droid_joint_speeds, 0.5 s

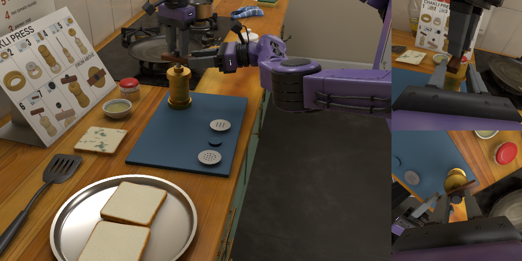R joints 118 17 45 57 104 95 -66, 641 -195 190, 0 0 -100, 88 -47 0, 34. L joints 77 -20 80 63 -31 101 68, 594 -196 161, 98 3 -17, 3 -100 0, 42. Torso joints 771. Base. Camera 371 846 616, 17 -82 -55, -98 -20 -1

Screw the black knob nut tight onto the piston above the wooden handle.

[-0.04, 0.05, 0.11, 0.01, -0.13, 0.04, -2.11, 0.64, 0.00, 0.00, 0.00, 0.00, 0.00, 0.00, 0.00, 0.55, 0.000, 0.000, 0.000, 0.000]
